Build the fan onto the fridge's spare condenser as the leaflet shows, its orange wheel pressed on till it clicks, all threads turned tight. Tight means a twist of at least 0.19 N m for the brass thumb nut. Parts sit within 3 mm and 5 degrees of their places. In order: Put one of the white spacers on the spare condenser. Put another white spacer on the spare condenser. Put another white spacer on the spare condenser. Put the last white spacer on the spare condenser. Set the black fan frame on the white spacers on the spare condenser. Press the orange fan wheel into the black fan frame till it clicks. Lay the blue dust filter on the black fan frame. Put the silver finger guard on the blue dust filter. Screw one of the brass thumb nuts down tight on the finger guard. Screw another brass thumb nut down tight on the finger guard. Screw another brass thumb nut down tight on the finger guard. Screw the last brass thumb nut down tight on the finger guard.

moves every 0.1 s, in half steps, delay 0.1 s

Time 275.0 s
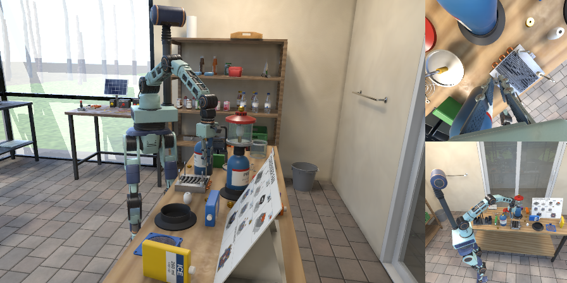C515 R494610582500600500437500422016e446501643

R496506498
R498506498
R500506496
R502506498
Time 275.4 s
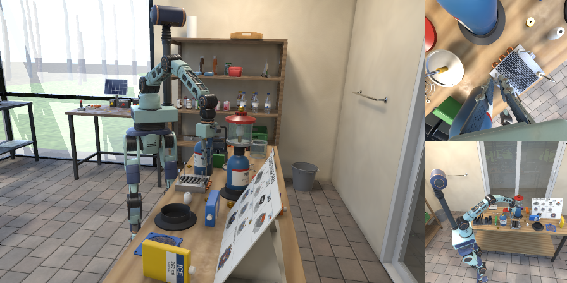C515 R494610582500600500437500422016e445501643

R504502500
R500498502
R498502502
hold
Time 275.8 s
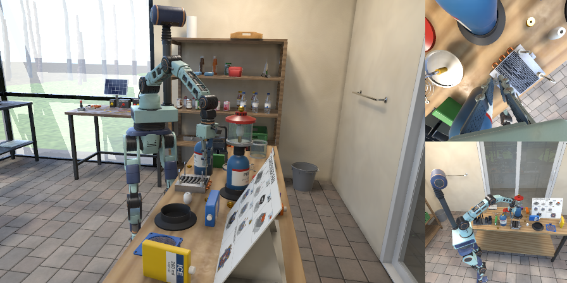C515 R494611582500600500437500422016e446501643

hold
hold
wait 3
R500510500
R500524500
